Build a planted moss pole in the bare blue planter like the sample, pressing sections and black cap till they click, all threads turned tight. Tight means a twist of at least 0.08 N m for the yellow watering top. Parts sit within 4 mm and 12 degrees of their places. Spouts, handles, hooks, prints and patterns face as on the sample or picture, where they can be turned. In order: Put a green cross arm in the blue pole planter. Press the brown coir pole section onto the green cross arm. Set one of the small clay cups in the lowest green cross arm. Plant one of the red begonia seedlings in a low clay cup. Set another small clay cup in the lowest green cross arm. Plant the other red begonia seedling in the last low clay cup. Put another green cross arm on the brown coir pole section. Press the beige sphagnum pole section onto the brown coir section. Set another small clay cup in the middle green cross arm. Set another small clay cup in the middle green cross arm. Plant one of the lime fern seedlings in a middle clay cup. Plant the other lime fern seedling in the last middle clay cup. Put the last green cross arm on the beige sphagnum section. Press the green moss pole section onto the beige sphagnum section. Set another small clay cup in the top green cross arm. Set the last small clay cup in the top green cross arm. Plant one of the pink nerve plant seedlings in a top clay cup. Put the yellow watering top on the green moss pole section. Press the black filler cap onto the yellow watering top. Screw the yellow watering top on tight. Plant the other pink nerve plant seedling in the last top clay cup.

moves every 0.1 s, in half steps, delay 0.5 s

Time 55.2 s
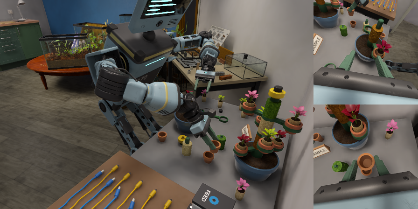C530 R560638406559577474459500409048e464563394 L565623499471557424407500536059e587574615

R469462596500472500500e498492501 L551508496503460501505e507512493
R469470596500472500500e506502501 L551508496500460500500
R470484591500474500500e515496504 L551508496500462500500
R478504571500478500500 L549510498503462501500
R486520543502484499500 L548510499503462501500
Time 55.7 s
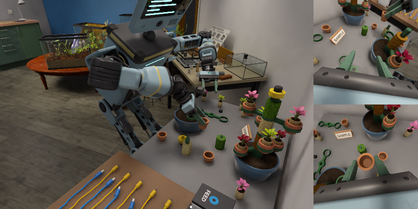C530 R552625431563577490484500401048e460554395 L578624498499559419400500501059e586574617

R494518519 L548512499503462501500
R499506506 L548514499503460501500
L546514500502462499500e516508460
L546516500500462500500e516506460
L544516501501462502500
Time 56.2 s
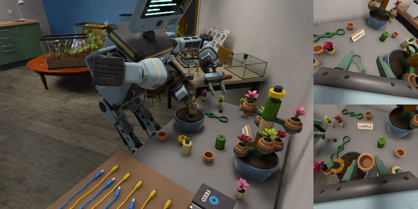C530 R545620453564577503506499400048e462553396 L591626497524560424405500469064e588578614

L543518502503462501500
L542520500503462501500
L540522502501462502500
L538524503501462502500
L537526504501462502500e509510450
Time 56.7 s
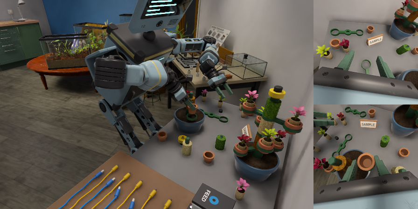C530 R544623455564576506509500400048e463555396 L604630497549561438422500438064e592581605

L534530503501462502500
L529532504501462502500
L521536505501464502500
L512534504500468500500
L507520503502480499500
